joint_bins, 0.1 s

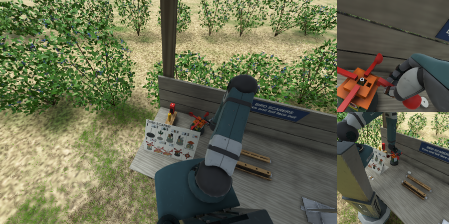R joints 35 58 121 -40 32, 481 -256 193, 30 18 -94, 50 -86 -1, 7, tips 15 34 124, 20 57 125, 4 57 125. Torso joints 907. Base. Camera 13 160 1051, 59 -11 -80, -17 -98 0

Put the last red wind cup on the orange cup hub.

126 129 126 129 128 0 128 128 128 128 128 128 128 128 128 128 128 128 128
